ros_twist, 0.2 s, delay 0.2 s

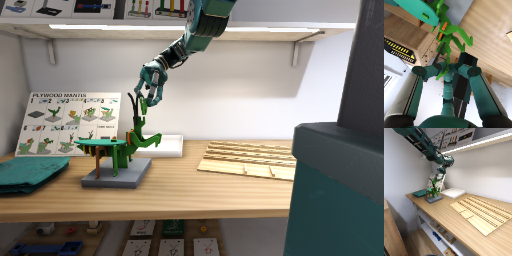R 496 208 1010, -59 20 -78, -27 -96 -4, 2, tips 0 -13 153, 6 4 150, -6 4 150. Base. Camera -142 180 1073, 95 -18 -24, -19 -98 0

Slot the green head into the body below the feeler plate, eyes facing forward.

twist: {linear: {x: 0.006, y: 0.014, z: -0.004}, angular: {x: -0.01, y: -0.03, z: 0.00}}
gripper: {position: 0.004}
thumb: {thumb_x: 0.000, thumb_y: 0.000, thumb_z: 0.000}
index: {index_x: 0.000, index_y: 0.000, index_z: 0.000}
middle: {middle_x: 0.000, middle_y: 0.000, middle_z: 0.000}
cmd_vel: {linear: {x: 0.000, y: 0.000}, angular: {z: 0.00}}
